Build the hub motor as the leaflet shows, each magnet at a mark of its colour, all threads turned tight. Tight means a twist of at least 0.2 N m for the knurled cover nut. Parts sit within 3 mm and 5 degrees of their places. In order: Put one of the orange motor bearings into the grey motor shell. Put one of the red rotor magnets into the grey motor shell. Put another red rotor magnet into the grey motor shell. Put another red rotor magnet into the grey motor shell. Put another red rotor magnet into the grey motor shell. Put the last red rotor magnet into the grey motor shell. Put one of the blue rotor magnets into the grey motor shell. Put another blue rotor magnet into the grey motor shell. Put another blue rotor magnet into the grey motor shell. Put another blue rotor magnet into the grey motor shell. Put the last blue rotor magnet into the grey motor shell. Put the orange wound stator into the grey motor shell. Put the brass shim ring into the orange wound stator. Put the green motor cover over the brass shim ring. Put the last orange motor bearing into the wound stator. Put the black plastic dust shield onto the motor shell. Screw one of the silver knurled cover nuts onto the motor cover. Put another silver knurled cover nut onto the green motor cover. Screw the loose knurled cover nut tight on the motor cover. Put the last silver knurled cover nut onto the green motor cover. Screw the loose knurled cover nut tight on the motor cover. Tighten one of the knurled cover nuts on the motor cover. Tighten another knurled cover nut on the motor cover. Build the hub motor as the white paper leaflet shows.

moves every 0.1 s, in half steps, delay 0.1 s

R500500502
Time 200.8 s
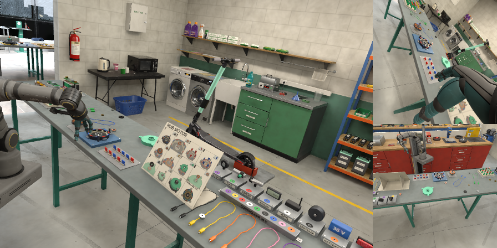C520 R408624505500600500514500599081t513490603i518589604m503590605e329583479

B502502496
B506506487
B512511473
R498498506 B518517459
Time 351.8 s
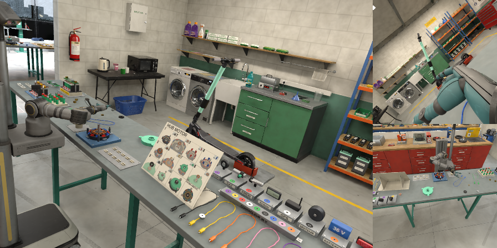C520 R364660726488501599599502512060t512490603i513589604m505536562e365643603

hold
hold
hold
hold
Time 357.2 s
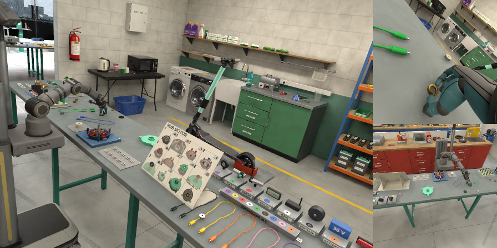C520 R351696763489599504533499595013t514521591i514557592m505537562e330617667

Rt500502500i500495500
Rt500498500i500499500
Rt500501499i500498499m500500499
Rt501503499i501497498m500500497
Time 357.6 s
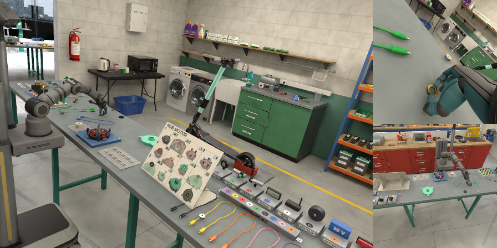C520 R351696763489599504533499595012t514521591i515554592m505537562e330617667

Rt501504499i501496498
R500498500m500500497
R500496500t500502500i500498500m500500497
R500492500
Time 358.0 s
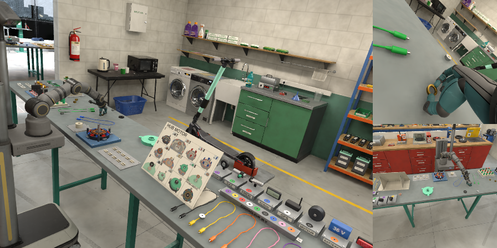C520 R351696763489599504533499595010t514523590i515553591m505537559e330617667

R500488498t500501499
R500474498i500497499
R502456498
R502438500
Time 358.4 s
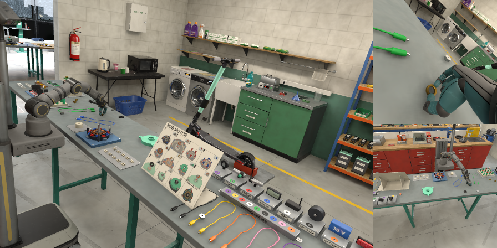C520 R351695763489599504533499595010t514523590i515553592m505537557e330615666

R502428500
R500422500
R500420498
R500418498
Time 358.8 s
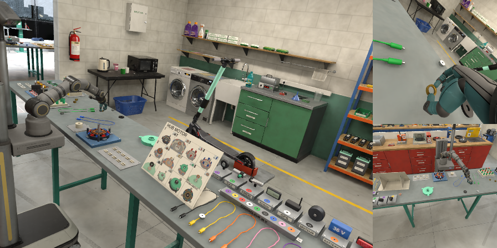C520 R351684763489599505533499595010t514523590i515553592m505537557e329611664

R500418498
R498418496
R494420492
R487424479500498500500
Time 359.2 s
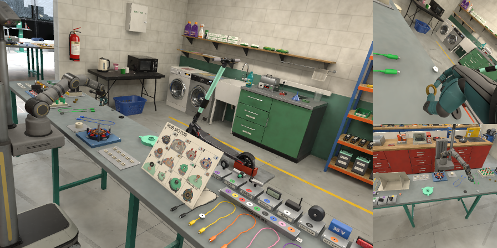C520 R351672763489599505533499595010t514523590i515553592m505537557e327606662

R474430463500496500500
R455442440500492502500
R431460410498490502500
R412476387498486502500
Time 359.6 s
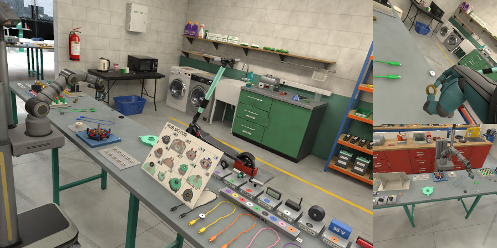C520 R346662757489599505531499595010t514523590i515553592m505537557e325596654

R401488371498486500500
R395496364498484500500t499501499
R395500362498484500500t499502499i501496498
R402502375498484500500t499503499i501495498m500500499
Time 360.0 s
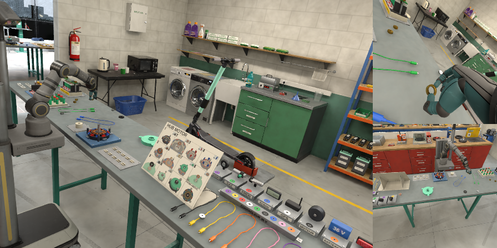C520 R332660739489599504524499597010t514523590i515553592m505537557e317583638

R419502394498488500500m500500498
R442502423498492502500
R466502454498494502500m500501498
hold
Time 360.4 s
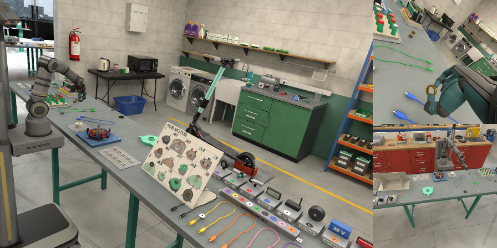C520 R320660723488599503518499598009t514523591i515553592m505537555e308578627

hold
hold
hold
hold
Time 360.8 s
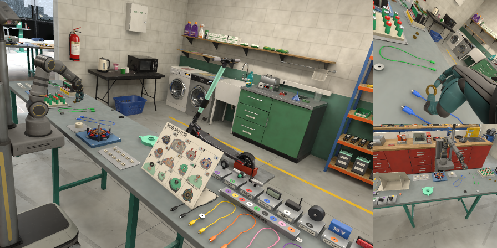C520 R318660722488599502516500599010t514523591i515553592m505538554e308578627

B500498500
B499491500
B498480500
B496468500
B495458500
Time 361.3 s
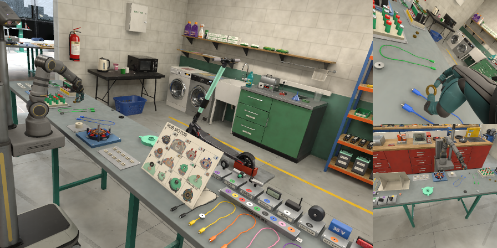C520 R321660718488599502516500599010t514523591i515553592m505538554e312578621

B494449500
B493441500
B492435500
B492430500
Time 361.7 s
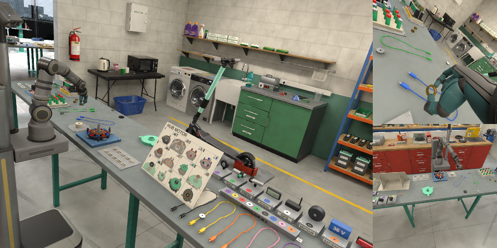C520 R335660702488599502516500599010t514523591i515553592m505538554e326578604

B492427500
B492426500
B491427500
B492430500
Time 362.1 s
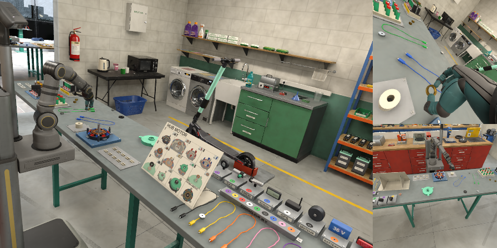C520 R354660680488599502516500599010t514523591i515553592m505538554e346578582

B492434500
B493440500
B494447500
B495456500
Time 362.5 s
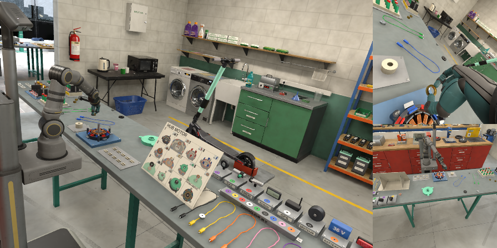C520 R371660660488599502516500599010t514523591i515553592m505538554e361578563

B496466500
B497477500
B499489500
hold
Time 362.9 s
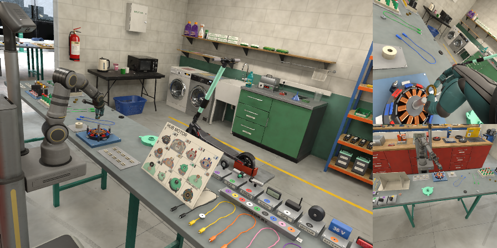C520 R379660650488599502516500599010t514523591i515553592m505538554e368578555

hold
hold
hold
R506518498
